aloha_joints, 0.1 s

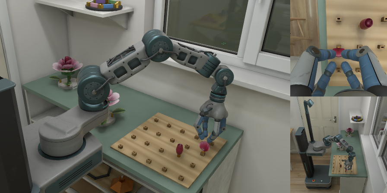R joints -4 46 51 71 18 66 -103, 522 -331 95, -19 0 -98, 69 71 -13, 24, tips 0 -22 157, 22 0 157, 0 22 157, -22 0 157. Torso joints 577. Base. Camera -416 -664 771, 73 51 -47, 59 -81 4
[-0.070, 0.803, 0.884, 1.233, 0.315, 1.147, -1.799, 0.15, 0.000, -0.022, 0.157, 0.022, 0.000, 0.157, 0.000, 0.022, 0.157, -0.022, 0.000, 0.157, 0.577, 0.000, 0.000, 0.000]

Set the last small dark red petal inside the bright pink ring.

[-0.079, 0.822, 0.902, 1.252, 0.295, 1.110, -1.784, 0.15, 0.000, -0.022, 0.157, 0.023, 0.000, 0.157, 0.000, 0.021, 0.157, -0.022, 0.000, 0.157, 0.577, 0.000, 0.000, 0.000]
